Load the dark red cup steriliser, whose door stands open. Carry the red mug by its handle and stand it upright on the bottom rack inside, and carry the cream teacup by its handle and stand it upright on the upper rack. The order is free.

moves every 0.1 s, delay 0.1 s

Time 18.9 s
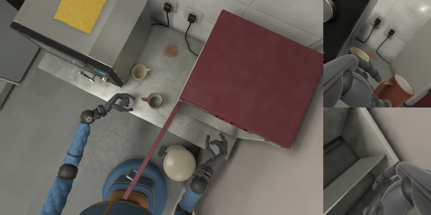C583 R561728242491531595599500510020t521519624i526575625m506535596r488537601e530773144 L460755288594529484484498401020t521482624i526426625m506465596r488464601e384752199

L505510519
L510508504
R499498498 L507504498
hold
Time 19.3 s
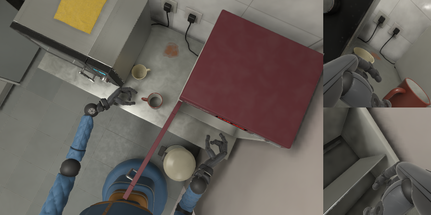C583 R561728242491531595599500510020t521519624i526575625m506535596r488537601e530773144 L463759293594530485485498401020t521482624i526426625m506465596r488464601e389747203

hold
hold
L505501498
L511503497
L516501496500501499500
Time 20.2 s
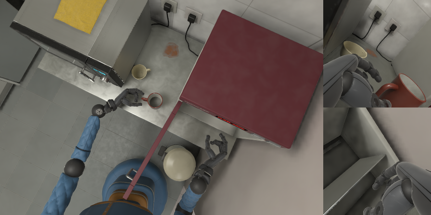C583 R561728242491531595599500510020t521519624i526575625m506535596r488537601e530773144 L472761292594529484484498401020t521482624i526426625m506465596r488464601e395745203

L506498497e503495503
hold
hold
hold
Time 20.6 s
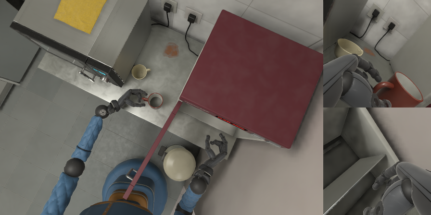C583 R561728242491531595599500510020t521519624i526575625m506535596r488537601e530773144 L475761291594529484484498401020t521482624i526426625m506465596r488464601e395744204

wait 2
Lt499483500i499508501
Lt500478499i499514498
Lt500479498i498515497
Li499516495
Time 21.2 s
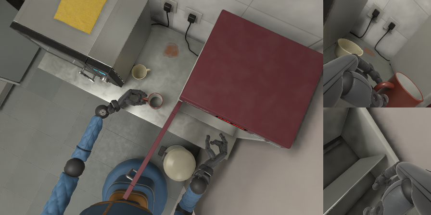C583 R561728242491531595599500510020t521519624i526575625m506535596r488537601e530773144 L475761291594529484484498401000t521463624i525438623m506465596r488464601e395744204

Li499513496
Li499512496
Lt501496499i499512495
Lt501493499i499513494
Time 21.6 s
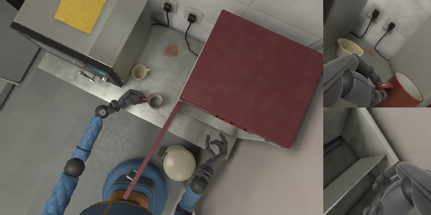C583 R561728242491531595599500510020t521519624i526575625m506535596r488537601e530773144 L475761291594529484484498401000t521462623i524447621m506465596r488464601e395744204

Lt502489498i499514493
Lt502486497i499514492
Lt502482494i499514491m500500501
Lt502479492
hold
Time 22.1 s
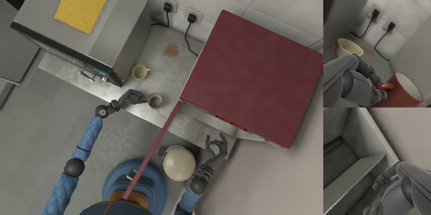C583 R561728242491531595599500510020t521519624i526575625m506535596r488537601e530773144 L475761291594529484484498401000t521462624i524449620m506465596r488464601e395744204

Lt500496498i499509496
Lt500494496i499512495m500501500
L499497498t501491494i499512494
Lt501487493i499513493m500501500
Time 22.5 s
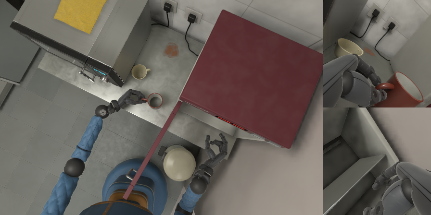C583 R561728242491531595599500510020t521519624i526575625m506535596r488537601e530773144 L475761291594529484484498401000t521463624i524450620m506466595r488464601e395744204

Lt502482491i499514491m500500501
Lt502477491i499514491m500498503
hold
L499496498
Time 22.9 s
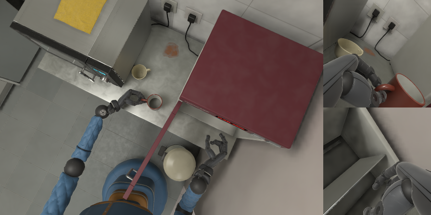C583 R561728242491531595599500510020t521519624i526575625m506535596r488537601e530773144 L476761291594529484484498401000t521463622i524452619m506466595r488464601e395744204

L499493498t504478491i500506497m500499501
L498490498i499510495m500499502
L498486498i499513493m500499503
L499483499m500500504
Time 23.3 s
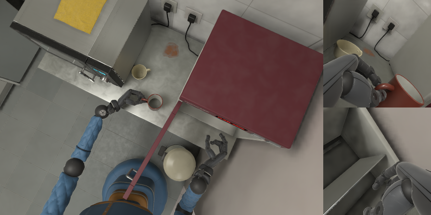C583 R561728242491531595599500510020t521519624i526575625m506535596r488537601e530773144 L475759291594530484484498401000t521462623i524449620m506465595r488464601e394745204

L499480499t502479491i499514491m500500505
L499482498
L499485498
L499489498
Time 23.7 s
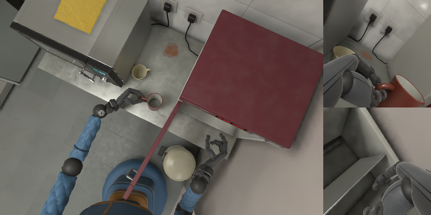C583 R561728242491531595599500510020t521519624i526575625m506535596r488537601e530773144 L475752291594530484484498401000t522462623i524450620m506466596r488464601e392744205

hold
hold
hold
R499496499501500500500 L499495499
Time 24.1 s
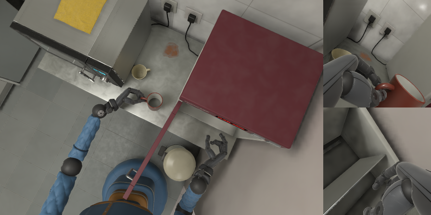C583 R561728242491531595599500510020t521519624i526575625m506535596r488537601e530773144 L475751291594530484484498401000t522462623i524450620m506466596r488464601e392744205

R499490498e500493500 L499489498e502488501
R499483498e500484499 L499481498501500499500e503478499
R499477498e499478499 L498475497e506471498
R499474498e499476502 L499473497e507469498
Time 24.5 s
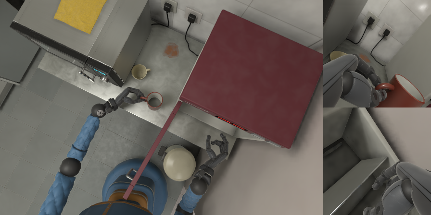C583 R561724242491530595599500510020t521519624i526575625m506535596r488537601e530770144 L475746291594529484484499401000t522462623i524450620m506466596r488464601e392739205

R500472499e500476504 L499471498e506468499
R500476499e499477502 L499474499e506469499
R499478499e499478500 L499478498e507470499
R499479499e498479499 L499479498e507470498
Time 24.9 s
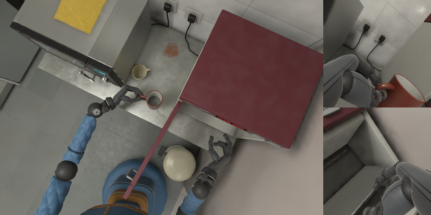C583 R561713242491530595599500510020t521519624i526575625m506535596r488537601e530759144 L475735291594529484484499401000t522462623i524450620m506466596r488464601e394726204

R499479499e498479499 L499478498e508469499
R499479499e499478499 L498478498e507468499
R499479499e499478499 L498478498e508467499
R499479499e499478500 L499478498e508466500
